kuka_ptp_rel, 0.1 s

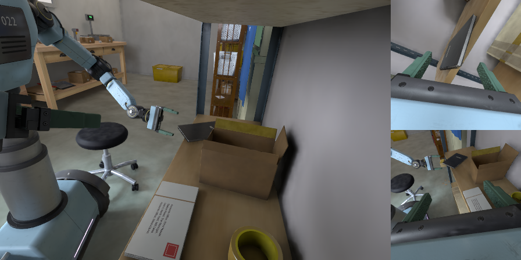R joints -3 44 28 119 -76 81 -52, 380 -317 912, 45 80 -39, 89 -44 12, 110. L joints 26 47 -69 81 -104 -31 -95, 526 247 647, 91 -41 -9, -19 -22 -96, 96. Torso joints 158. Camera 560 -609 1041, 8 89 -44, 100 -6 6

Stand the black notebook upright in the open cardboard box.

L: PTP_REL {A1 1.30, A2 -0.29, A3 -1.99, A4 -2.56, A5 -4.08, A6 -2.44, A7 2.70}
